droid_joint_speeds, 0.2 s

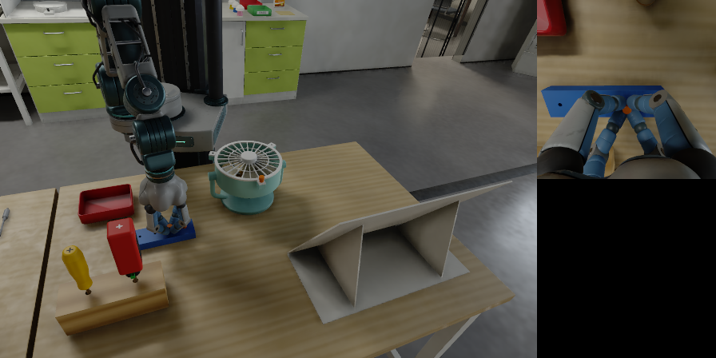R joints 10 -44 21 123 0 36 -36, 495 153 40, 0 0 -100, 35 94 0, 8, tips 0 -13 157, 14 0 157, 0 14 157, -13 0 156. Torso joints 570. Base. Camera 1037 393 654, -78 -1 -62, -7 99 8

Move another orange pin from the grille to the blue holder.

[0.00, 0.00, 0.00, 0.00, 0.00, 0.00, 0.00, 1.00, -0.005, -0.023, 0.012, 0.042, 0.000, 0.024, -0.005, 0.040, 0.028, -0.033, 0.000, 0.020, 0.000, 0.000, 0.000, 0.00]
